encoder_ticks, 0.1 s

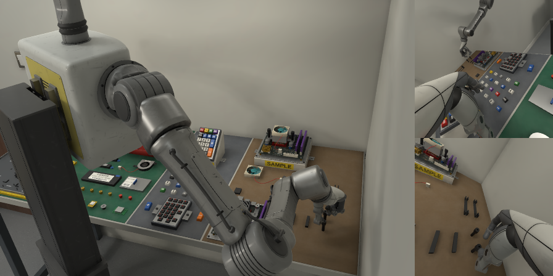R joints -4 56 -27 111 19 -48 47, 506 -436 53, 1 0 -100, 100 -3 1, 12, tips 16 30 122, 18 71 124, 7 47 80, -11 43 71. L joints 27 72 -65 139 58 -42 -11, 378 191 133, 0 0 -100, -14 99 0, 104, tips 9 10 133, 25 -112 135, 7 -113 135, -11 -113 131. Torso joints 907. Base. Camera -307 -903 880, 54 67 -51, 75 -66 -7
1998,2690,1743,3313,2268,1501,2580,12,16,30,122,18,71,124,7,47,80,-11,43,71,2356,2865,1311,3633,2705,1573,1918,104,9,10,133,25,-112,135,7,-113,135,-11,-113,131,907,0,0,2048

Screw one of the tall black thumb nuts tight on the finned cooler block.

1996,2687,1743,3311,2261,1501,2581,12,16,30,122,18,71,123,7,47,80,-11,43,71,2356,2865,1311,3633,2705,1573,1918,104,9,10,133,25,-112,135,7,-113,135,-11,-113,131,907,0,0,2048
